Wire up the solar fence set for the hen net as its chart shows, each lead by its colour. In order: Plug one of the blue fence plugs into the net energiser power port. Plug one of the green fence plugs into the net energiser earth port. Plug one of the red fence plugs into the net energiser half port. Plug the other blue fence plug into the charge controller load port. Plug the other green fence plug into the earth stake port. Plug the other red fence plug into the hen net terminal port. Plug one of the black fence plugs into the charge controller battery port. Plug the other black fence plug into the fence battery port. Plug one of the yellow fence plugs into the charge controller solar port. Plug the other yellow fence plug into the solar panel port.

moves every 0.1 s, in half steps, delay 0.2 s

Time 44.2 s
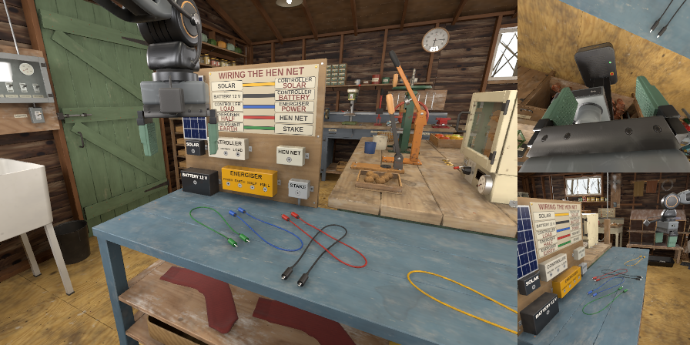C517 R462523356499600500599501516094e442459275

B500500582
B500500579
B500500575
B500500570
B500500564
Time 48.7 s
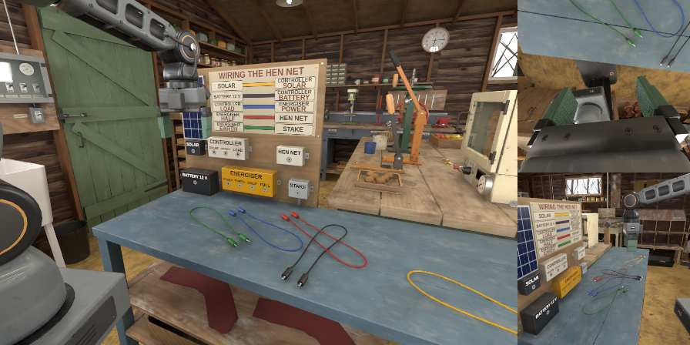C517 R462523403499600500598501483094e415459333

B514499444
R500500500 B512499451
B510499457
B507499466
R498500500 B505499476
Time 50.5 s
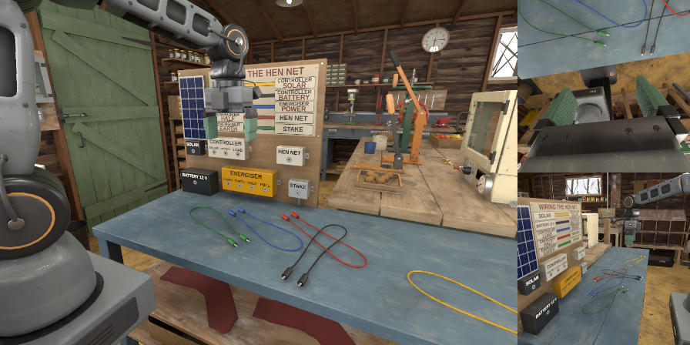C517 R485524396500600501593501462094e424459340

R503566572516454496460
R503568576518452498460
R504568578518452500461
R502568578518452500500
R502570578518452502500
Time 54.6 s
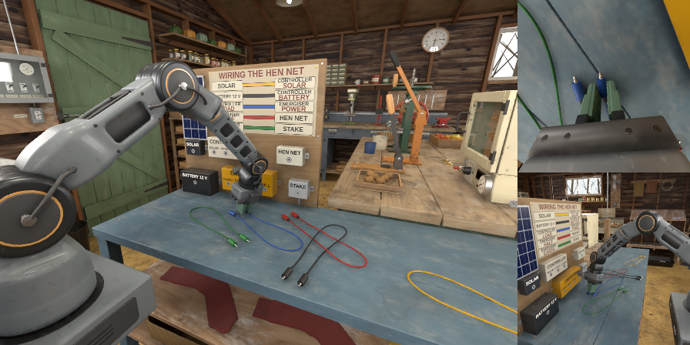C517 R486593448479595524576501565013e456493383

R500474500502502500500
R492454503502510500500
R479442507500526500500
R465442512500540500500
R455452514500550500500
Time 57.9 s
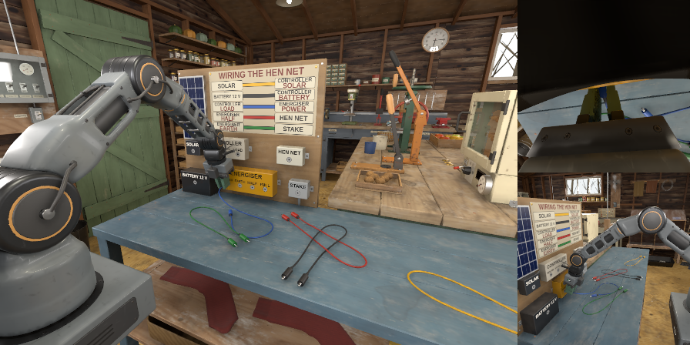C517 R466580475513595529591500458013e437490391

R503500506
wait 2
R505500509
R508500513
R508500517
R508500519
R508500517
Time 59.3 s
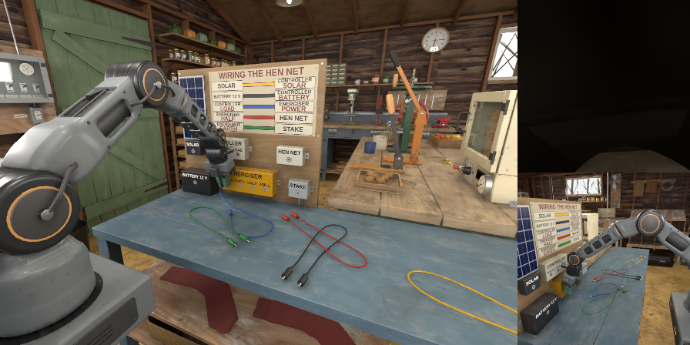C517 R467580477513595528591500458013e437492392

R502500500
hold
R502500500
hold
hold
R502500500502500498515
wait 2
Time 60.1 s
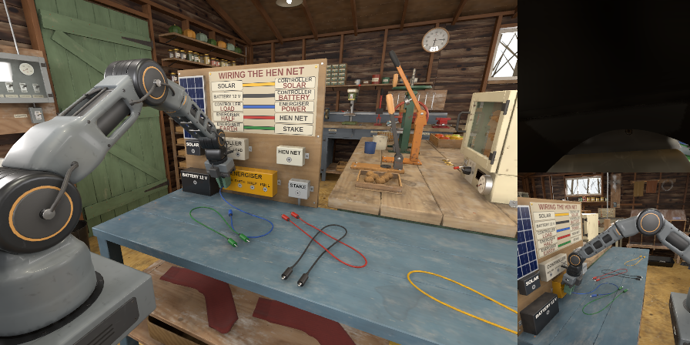C517 R467580477513595529591500458013e437491392

hold
hold
hold
R495490495
R492472485
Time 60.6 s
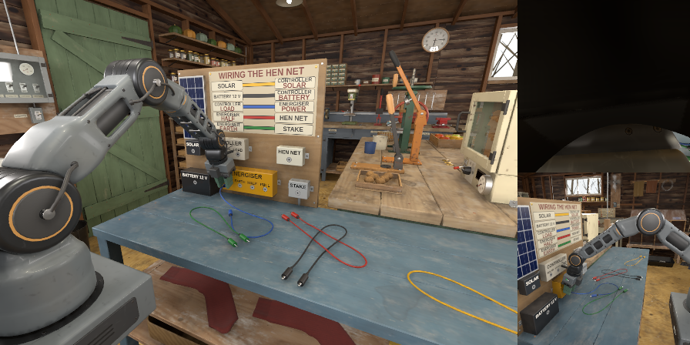C517 R467580477514594530591500458028e437491392

R492458465500512500500
R496458438500528502500
R500466419500544502500
R507478410498554500500
R509488408498562500500
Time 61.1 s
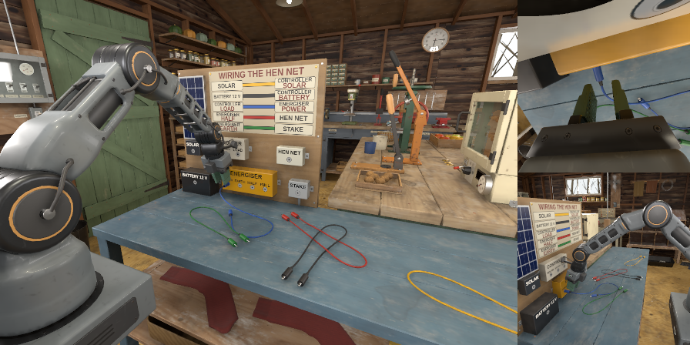C517 R466572467517594528584501446028e434480383

R513492410500564500500
R517494411500564500500
R522498417500566500500
R527502424498568500500
R532506430498566500500
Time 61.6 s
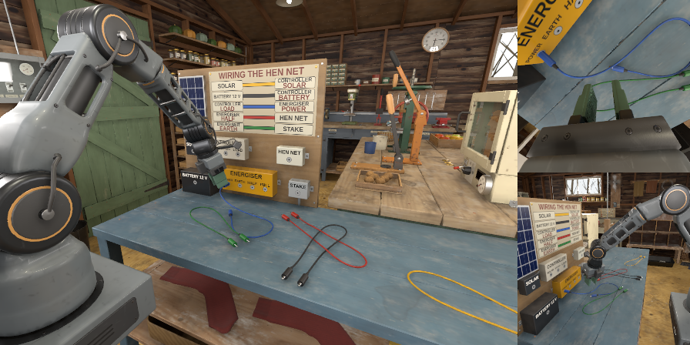C517 R469569444529595515544501410028e431471372

R534508435500566500500
R536510437500568500500
R535512439500568500500
R535514439498568500500
R537514439498566500500
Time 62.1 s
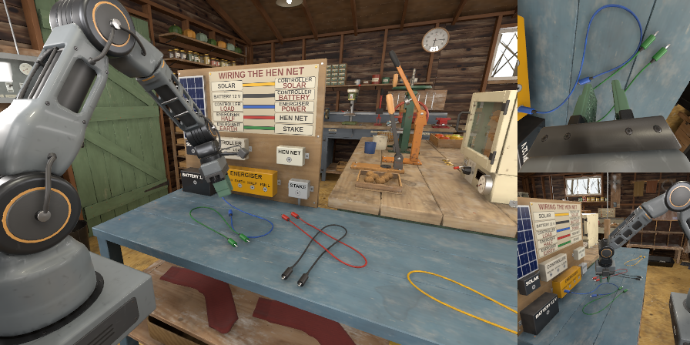C517 R477570426532595496485500401028e434470369

R535516439500566500500
R533524441500560500500
R528532450500552500500
R523536461500540500500
R517532472500528500500
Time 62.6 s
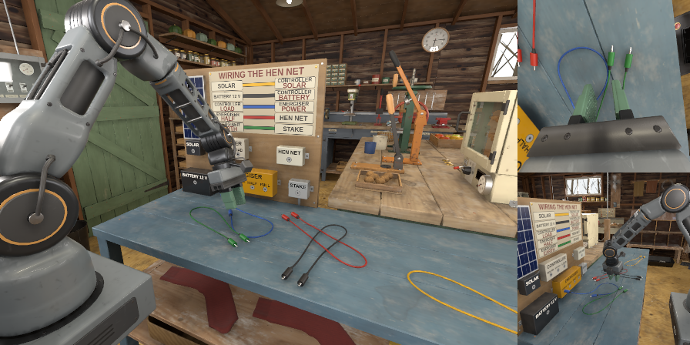C517 R486575411524595479434500425028e441472369

R510522483500516500500
hold
hold
hold
hold
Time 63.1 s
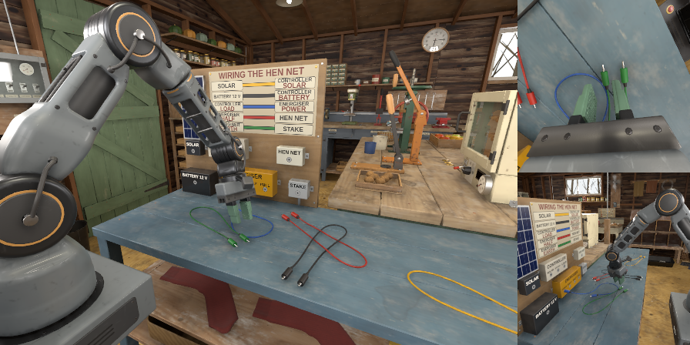C517 R489581406520595475421500439028e444474370

R500500500
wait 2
R500516498
R500534498
R500548496
R500550498
R500542498
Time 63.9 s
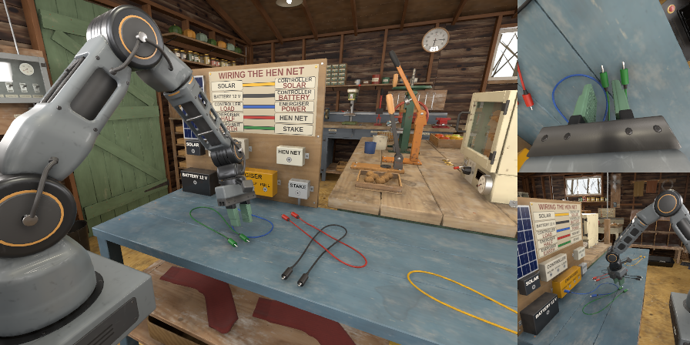C517 R489586406520595475421500438028e446477372

R500528500
R500514500
hold
hold
hold
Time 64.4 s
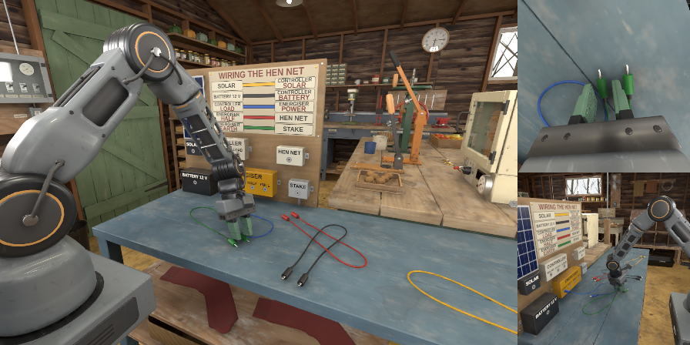C517 R489593405520595475421500438028e448480375

hold
hold
hold
R500500500500502500472
hold
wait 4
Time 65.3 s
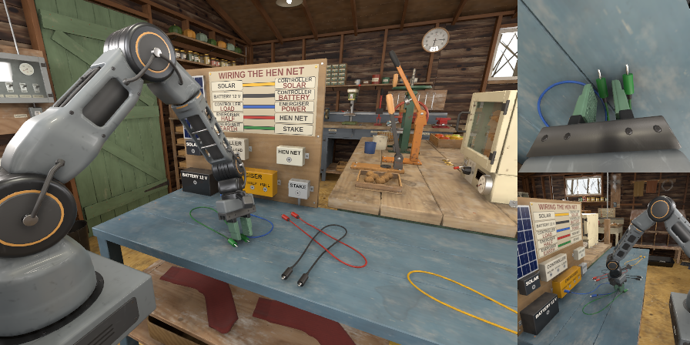C517 R489593405519595474421500439020e448480375

hold
hold
R500490500
R498472502500498500500
R488456514500488500500
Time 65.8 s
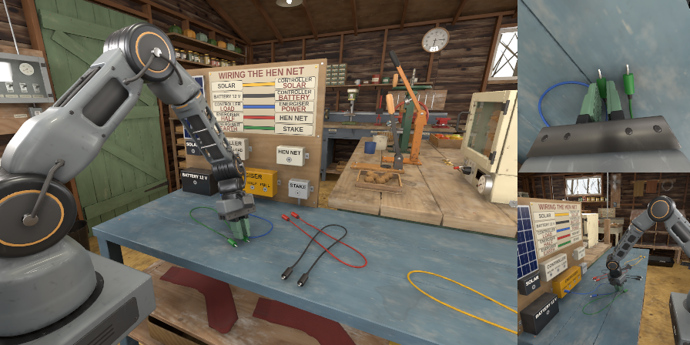C517 R489593405519595474421500439013e448480375

R470450532500474500500
R452458550500460500500
R439472564500450500500
R436482568500446500500
R434484571500444500500
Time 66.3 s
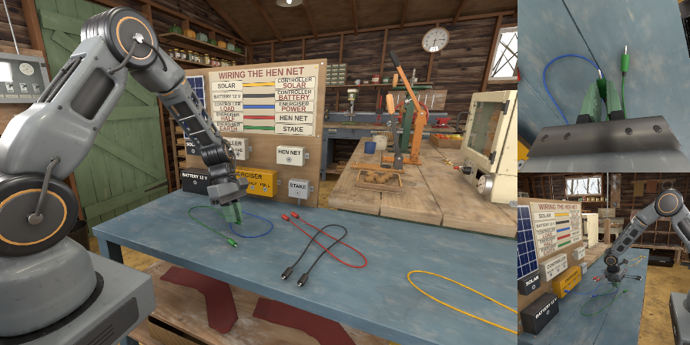C517 R480583415526595480439500420013e439474373

R434484569500444500500
R436484568500444500500
R444484567500442500500
R454486564500440500500
R469488556500438500500
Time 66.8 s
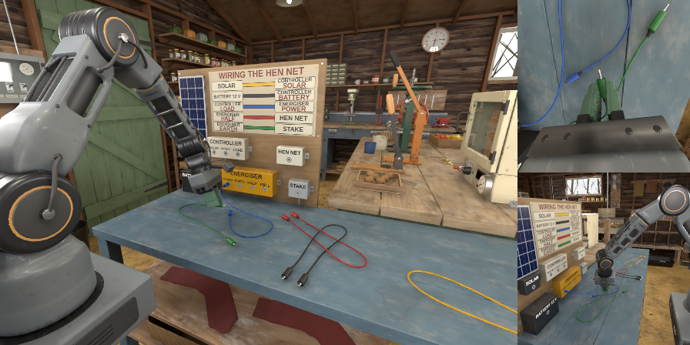C517 R464578432532594495486500401013e430473376

R486488550500436502500
R505490542500434502500
R520492534500434500500
R530494527500434500500
R537494522500434500500
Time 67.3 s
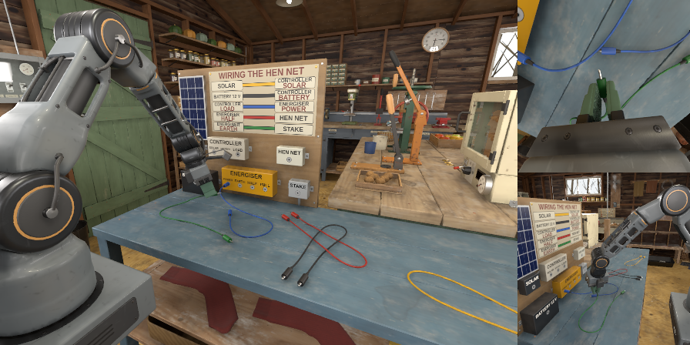C517 R461576445529595514543500410013e429473376

R541498525500436500500
R543504535500436500500
R534514548500446500500
R523522558500460498500
R513526557500472498500
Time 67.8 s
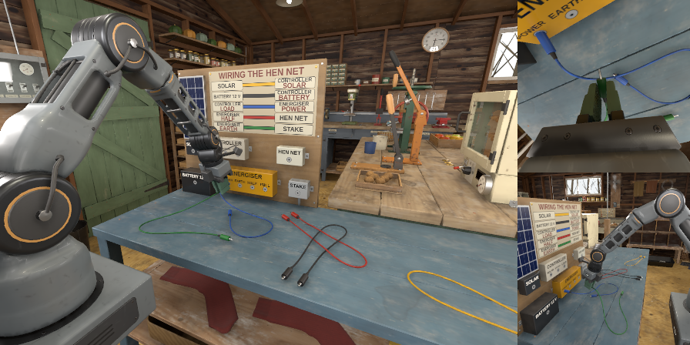C517 R471576453517595527584501445013e436477378

R508520545500482500500
R505512528502492500500
hold
hold
hold
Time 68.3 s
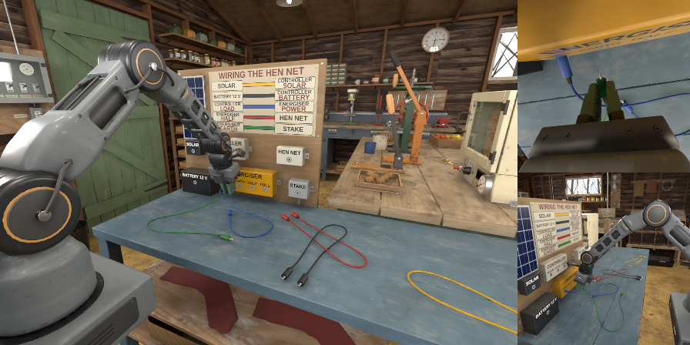C517 R473581463514595530591500458013e439484385

R500500500
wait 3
R509496507
R520494516
R523494519
R517498520
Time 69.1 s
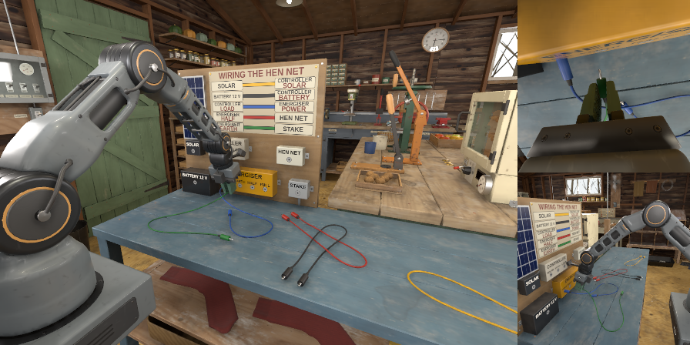C517 R475580465514595530591500458013e440485386

R510498517
R508500515
R506500513500498500500
R506500513
hold
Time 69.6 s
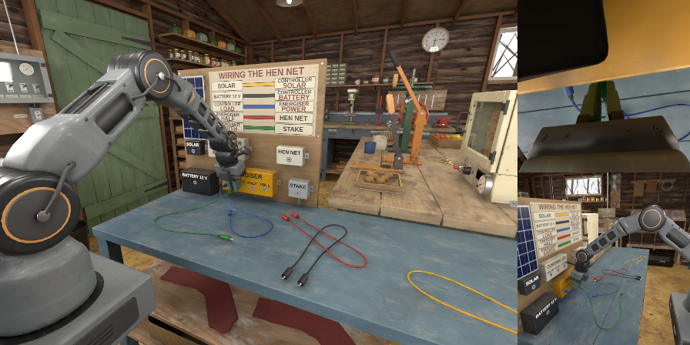C517 R478580469514595530591500458013e442489388

R503500506
hold
hold
R503500508
R506500513
R506500515
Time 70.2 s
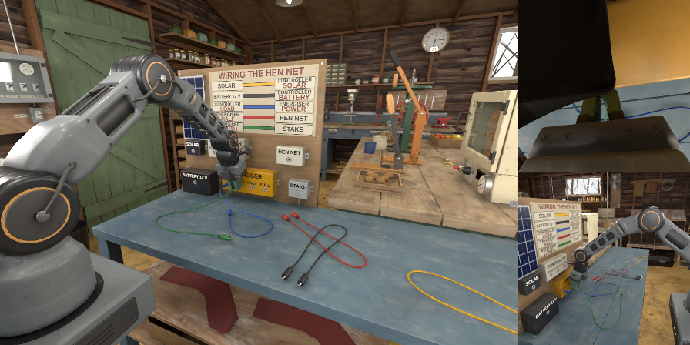C517 R478580470513595529591500458013e442490389

R506500517
R506500515
R506500513
hold
hold
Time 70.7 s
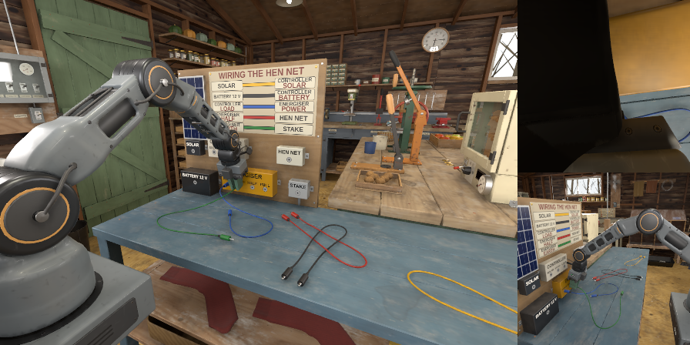C517 R479580471513595528591500458013e443491390

R503500508
R502500504
R500500502
R500500498
hold
hold
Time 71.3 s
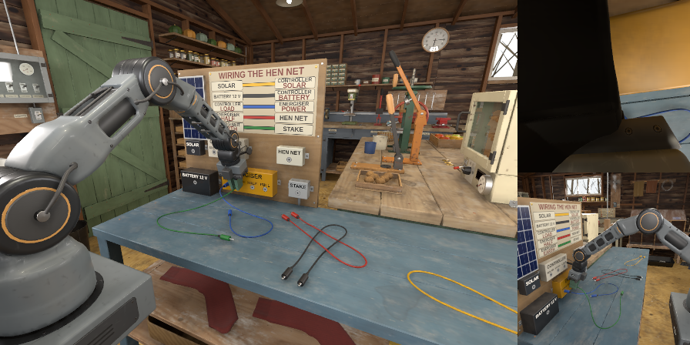C517 R479580471513595529591500458013e442490389

R500500498500500500515
hold
hold
hold
hold
hold
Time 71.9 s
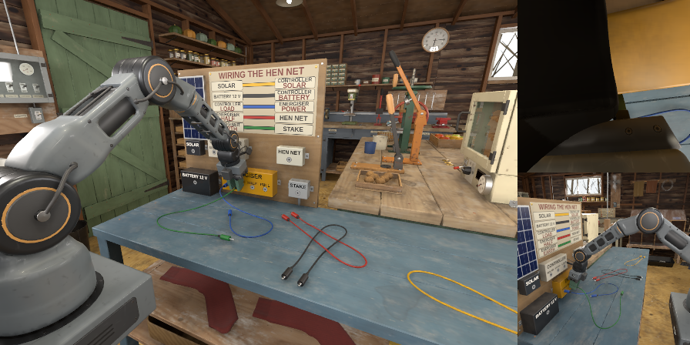C517 R479580471513595530591500458028e442490389

R498496500
R495482493
R495466478500498500500
R506456453500486500500
R520456431500474500500
R538468419500462500500
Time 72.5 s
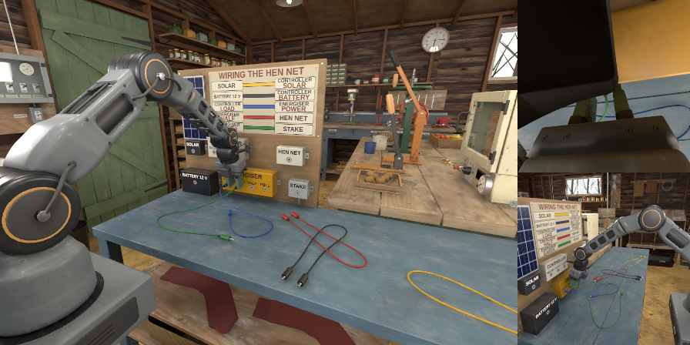C517 R478575468513595530592500460028e441485384

R552480419500454500500
R569494427498450500500
R581504436498450500500
R588512447498450500500
R591516456500450500500
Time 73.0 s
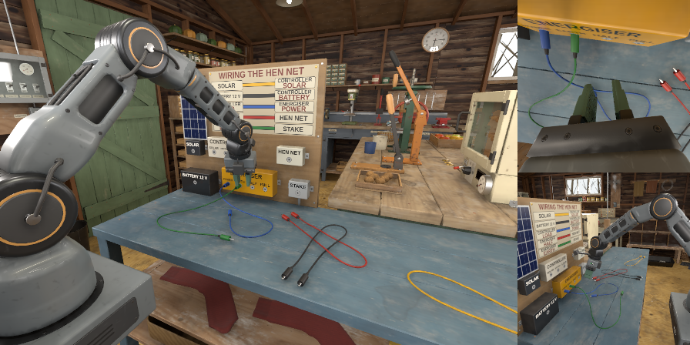C517 R491569448501595533600500496028e449479373

R594520460500450500500
R592526462500452498500
R581532468500460498500
R563538474500470500500
R542536483500480500500
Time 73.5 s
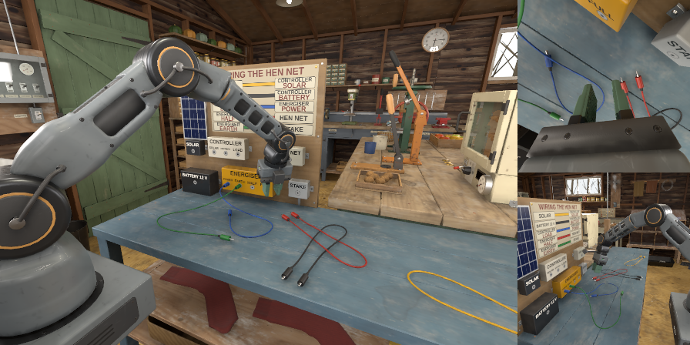C517 R514574437487594530592500538028e465491372

R527530489500488498500
R513516494
hold
hold
hold
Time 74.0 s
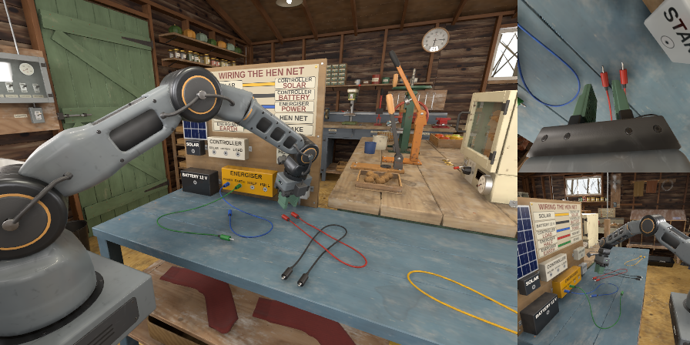C517 R523581434484595528586500550028e470498373

hold
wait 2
R498516502
R498534502
R498550502
R498550500500502500500
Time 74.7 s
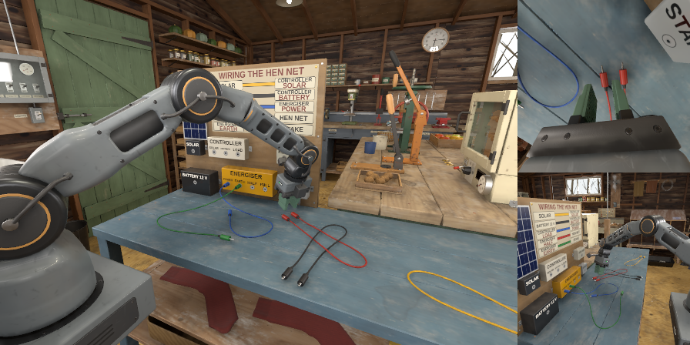C517 R523584434484595528587500550028e471500373

R500542500
R500528500
R500514500
hold
hold
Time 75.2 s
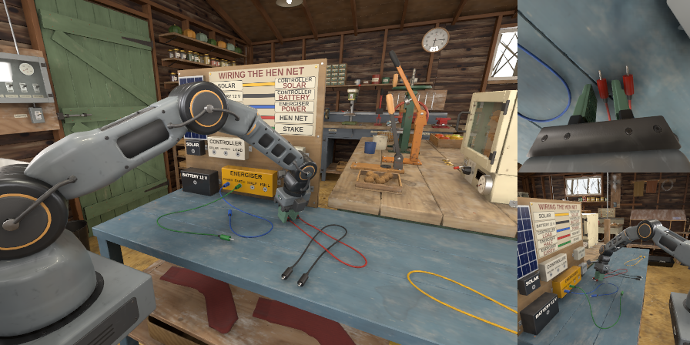C517 R523594434484595528587500549028e473504375

hold
hold
hold
hold
R500500500500500500473
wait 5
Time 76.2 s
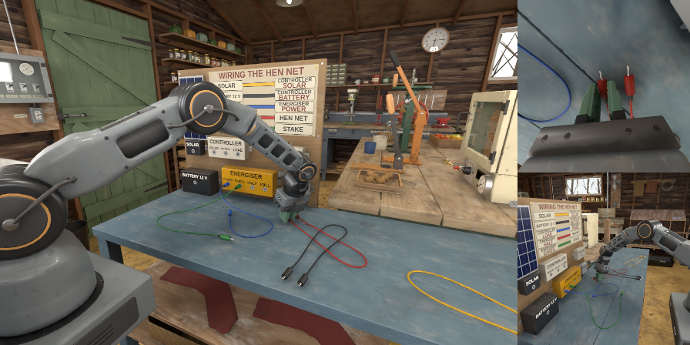C517 R522594434484595528587500549013e473504375

R500492500
R500474500
R490452503500508500500
R473436507500518500500
R453434514500530500500
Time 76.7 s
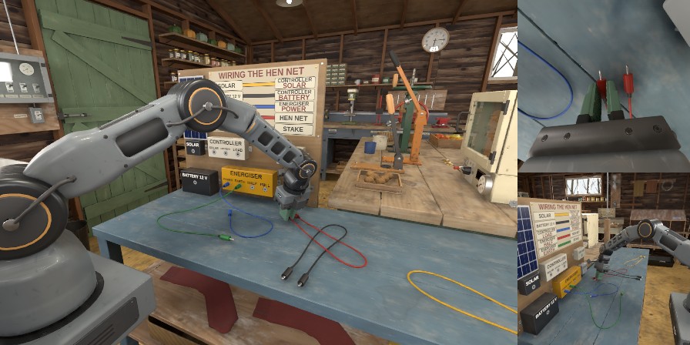C517 R522589434485595529588500548013e471501374

R440438518500542502500
R430448523500550502500
R427460527500552500500
R425472531500552500500
R426486537500552500500
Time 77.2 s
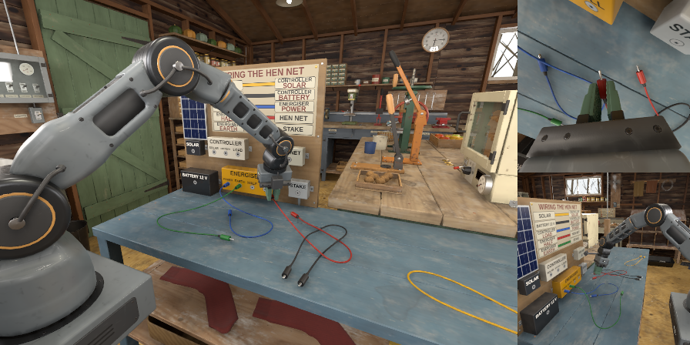C517 R507574439496595532599500512013e457483372

R427502543500550502500
R432516549500548502500
R444524549500542502500
R460530549500532500500
R475532543502522500500
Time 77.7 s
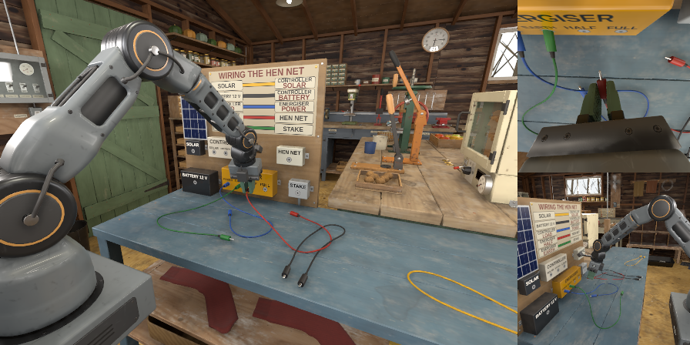C517 R489575450510595531595500470013e446480377

R488526534502514500500
R497516521500508500500
R499506510500504500500
hold
hold
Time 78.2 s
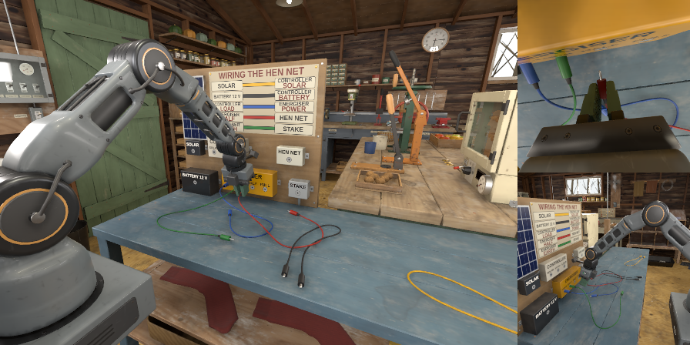C517 R485581458514595529591500458013e445485383

hold
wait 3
R511496507
R520494514
R523494519
R517498520
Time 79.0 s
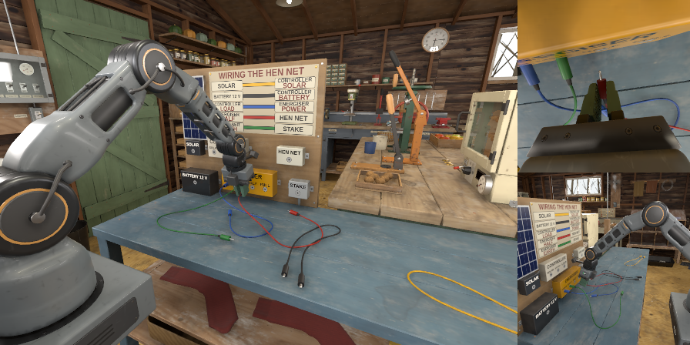C517 R487580459514594530591500458013e446486383

R510498519500502500500
R508500515
R508500513
R506500513
R505500509
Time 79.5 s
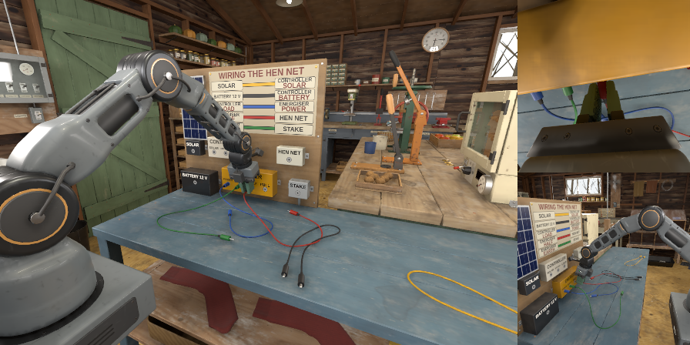C517 R490580463514595529590500457013e447489385

hold
hold
R505500507
R505500511
R508500515
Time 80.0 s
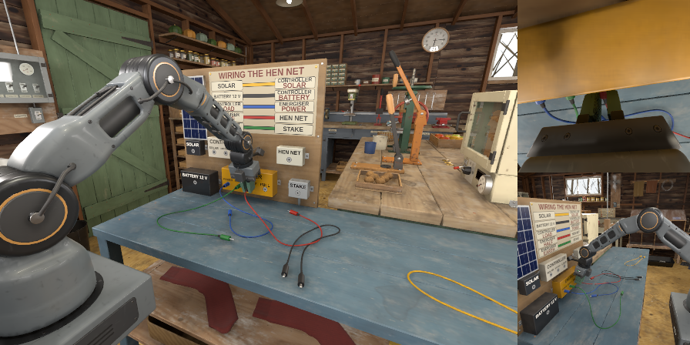C517 R491580465513595529591500457013e448490386

R508500517
R508500517
R508500513
hold
hold
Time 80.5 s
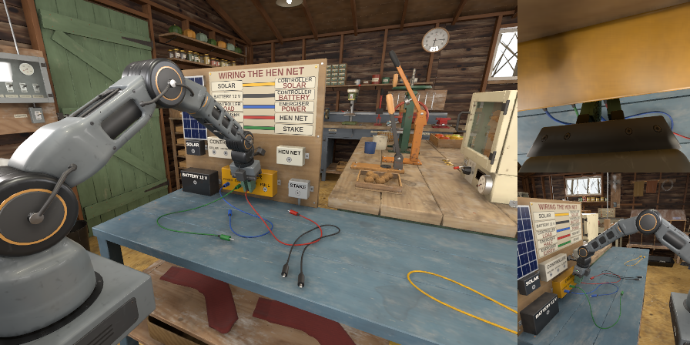C517 R491580466513595528591500458013e448492387

R505500507
R502500504
R500500502
R500500498
hold
hold
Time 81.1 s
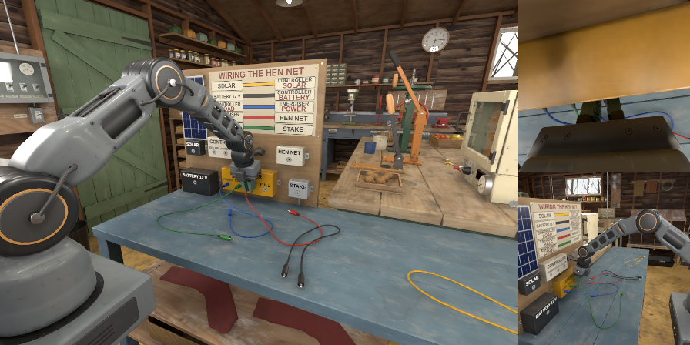C517 R491580466513595529590500457013e448491387

hold
hold
R500500498500500500515
hold
hold
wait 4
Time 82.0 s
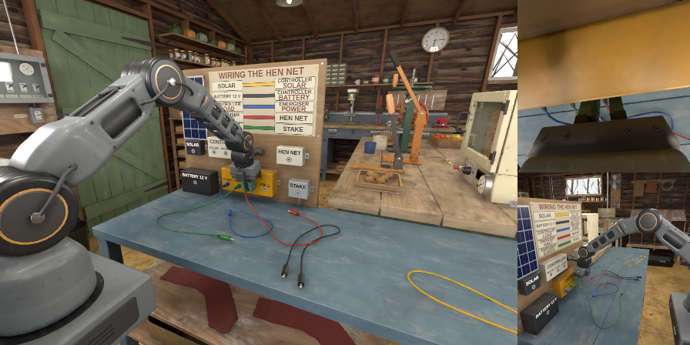C517 R491580466513595529591500457026e448491387

hold
R498490496
R494474487
R484460468500496500500
R471454445500490500500
R460460424500482500500
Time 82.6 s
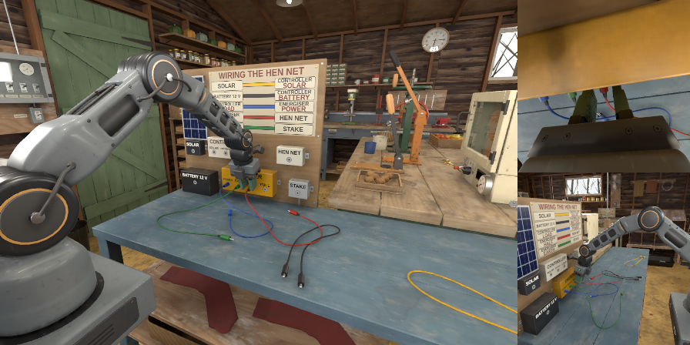C517 R490575463513595530591500458028e446487384

R451472413500474500500
R452492419500464500500
R457510443500452500500
R468530470498448500500
R479546491498454500500
